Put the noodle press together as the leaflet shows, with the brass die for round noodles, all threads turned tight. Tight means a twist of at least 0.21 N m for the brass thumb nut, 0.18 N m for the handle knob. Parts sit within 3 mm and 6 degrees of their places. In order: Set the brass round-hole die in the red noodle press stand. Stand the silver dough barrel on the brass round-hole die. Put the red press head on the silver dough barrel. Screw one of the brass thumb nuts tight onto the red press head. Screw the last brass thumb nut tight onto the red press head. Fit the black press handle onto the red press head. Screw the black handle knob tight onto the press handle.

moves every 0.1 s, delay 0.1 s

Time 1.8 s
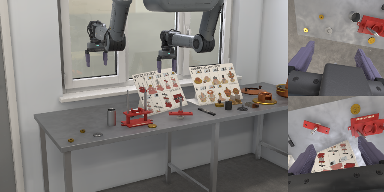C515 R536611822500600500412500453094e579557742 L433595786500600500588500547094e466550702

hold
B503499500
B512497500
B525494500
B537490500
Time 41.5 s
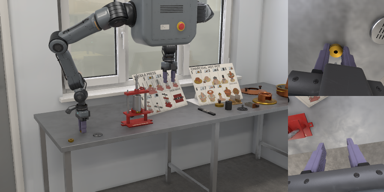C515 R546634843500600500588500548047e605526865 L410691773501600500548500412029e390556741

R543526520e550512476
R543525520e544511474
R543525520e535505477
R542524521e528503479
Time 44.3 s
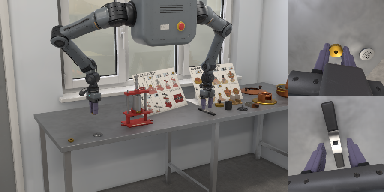C515 R609685873501600500586499550047e625546849 L428667799500600500563500422029e391549755

L527476541500491500500
L527476540500490500500
L527476540500490500500e518495536
L528476539500490500500
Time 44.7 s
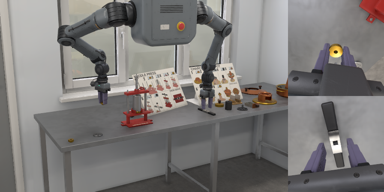C515 R609685873501600500586499550047e625546849 L440656817500600501573500432029e398548770

L529475538500491500500
L533475534500491500500
L536475530500490500500
L541474523500490500500e526492530
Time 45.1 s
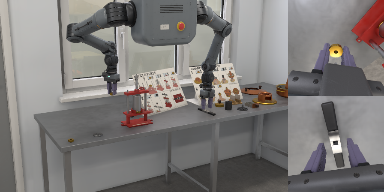C515 R609685873501600500586499550047e625546849 L454645832500600501583500444029e408547784

L544474516500491500500e526481532
L547476507500491500500e527473532
L548478498500491500500e527473528
L548479491500492500500e527480523
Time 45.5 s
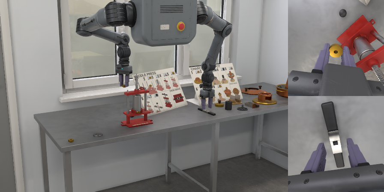C515 R609685873501600500586499550047e625546849 L475634836499600501590501456029e420537797

L548481486499492500500e527481520
L548483483500492499500e531480520
L547485483500493499500e532482518
L540490485500495500500e528493513
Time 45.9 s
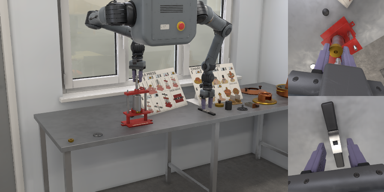C515 R609685873501600500586499550047e625546849 L496627829500600501594500466029e433529806

L530497488500496500500e524501509
L517505494e513505504
L505511499
L500509500
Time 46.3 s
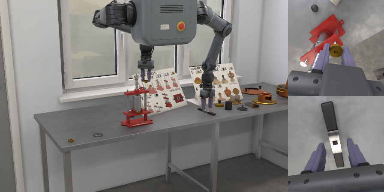C515 R609685873501600500586499550047e625546849 L504628826500600501595501470029e440530808

hold
hold
hold
L498504496499500500500
L497509493
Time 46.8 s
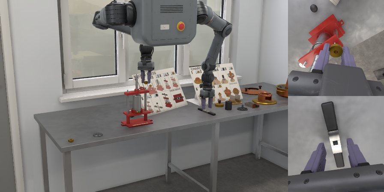C515 R609685873501600500586499550047e625546849 L504629826500600501595500470029e439531808

L498511494
L499509497
L499505500
hold
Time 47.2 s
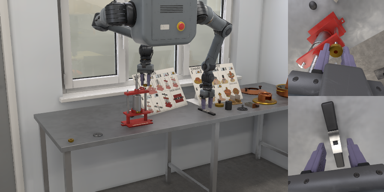C515 R609685873501600500586499550047e625546849 L503634824500600500595500470029e439534807

L500500500
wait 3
L501501500
L501502500500499499500
L500502500
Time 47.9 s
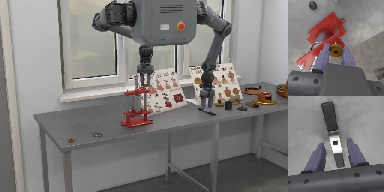C515 R609685873501600500586499550047e625546849 L503634824500600500595500470029e439534807

L499502500500500500500
L500503500
L501504500
L500505500
